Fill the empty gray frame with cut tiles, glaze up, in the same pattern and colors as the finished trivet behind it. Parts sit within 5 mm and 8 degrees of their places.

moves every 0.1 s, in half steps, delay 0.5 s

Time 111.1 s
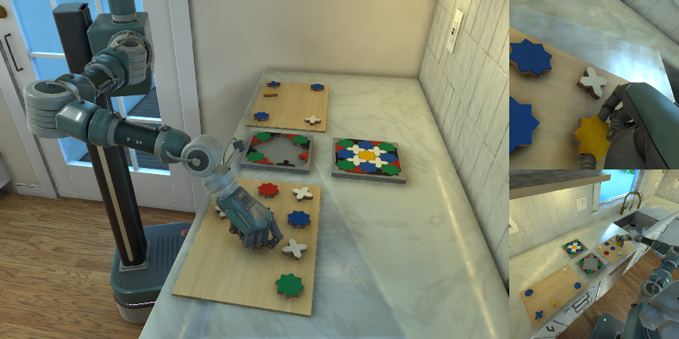C534 R497647396500600500586500449025t516519607i516575608m506543567r490540559l479540554e395583428

R518496614m500501499r500501499l500500499
R517498612500502500500
R517500612
R519498612
R519500612
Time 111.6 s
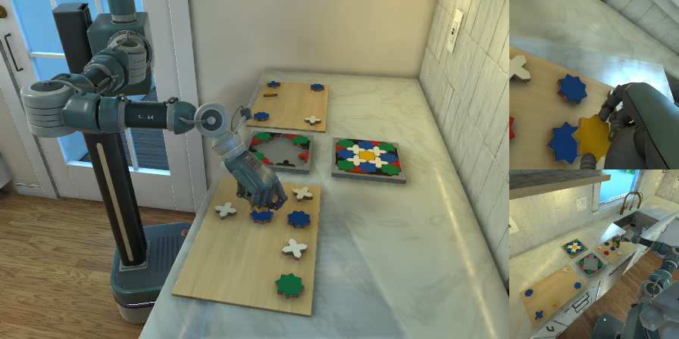C534 R501639418500600500586500448026t516519607i516575608m506544564r490541557l478542552e396583428

R518500614
R517500612501502501500
R518502611
R516508610
R514514597
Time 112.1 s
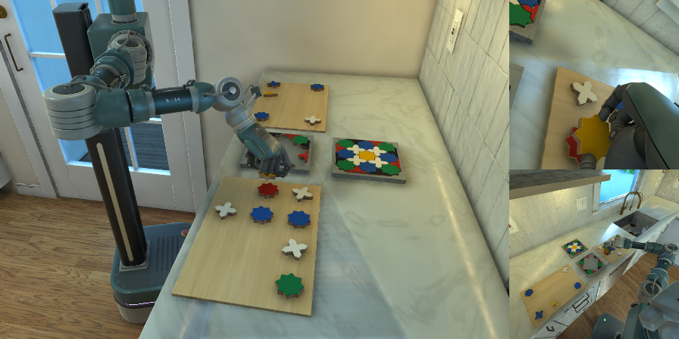C534 R506639447500600500585500448026t516519607i516575608m506545563r490542556l478542551e408585427

R512518582e575518528
R509522562500502500500e556508521
R505522545e539506517
R500518524e517508508
R498514509
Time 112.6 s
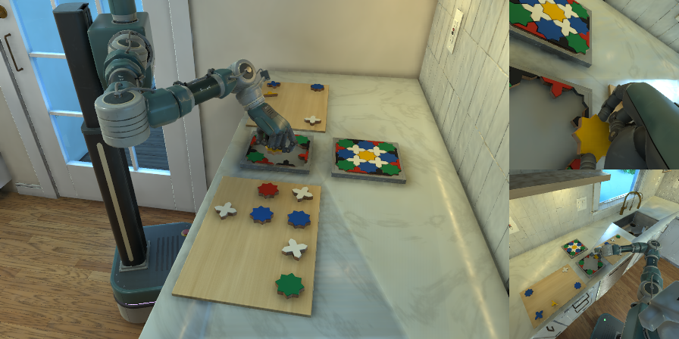C534 R512640477499600500585501447026t516519607i516575608m506545563r490542556l478542551e432591430

hold
hold
R499498501
hold
hold
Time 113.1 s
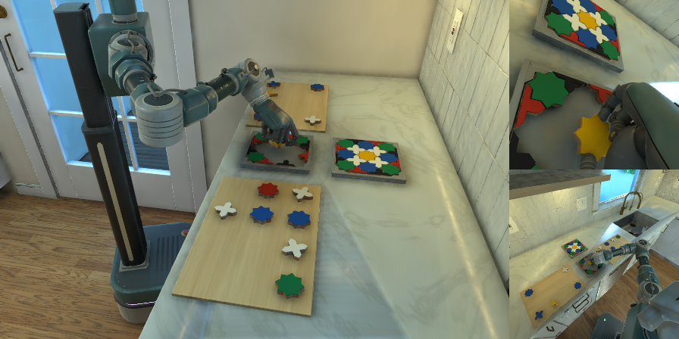C534 R514646491499600500584501446026t516519607i516575608m506545563r490542556l478542551e446594435

R499502501499498499500
R499504499499496499500
R499506499
R497508500
R499510501501500499500
R499512501
R499510501
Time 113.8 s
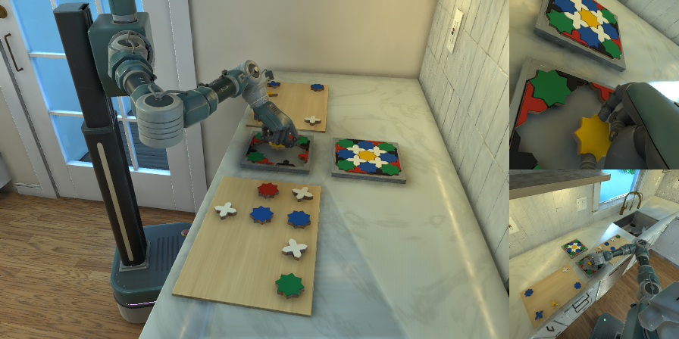C534 R514647491499600500584501446026t516519607i516575608m506545563r490542556l478542551e446594435

R497508503t500505499i500495499r500501500
Rt500502500i500498500r500501500
Rt500499500i500501500r500499500
R497500500t500498500i500501500r500499500
Ri500502500
